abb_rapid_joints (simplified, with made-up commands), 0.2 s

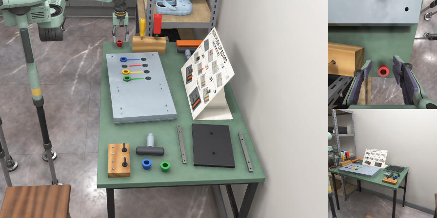R joints -79 96 81 122 80 95 57, 610 120 79, 0 -1 -100, -98 19 0, 54. Torso joints 607. Base. Camera 90 -1765 1197, 31 70 -64, 93 -35 6
MoveAbsJ [-79.1,96.0,80.5,122.0,79.5,94.6,56.9], v10, fine, tool0;
g_MoveTo 54.3;
Set_torso [606.8];
Set_base [0.0,0.0,0.0];

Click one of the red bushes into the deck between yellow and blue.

MoveAbsJ [-82.1,94.9,82.2,118.2,82.0,94.5,63.9], v300, fine, tool0;
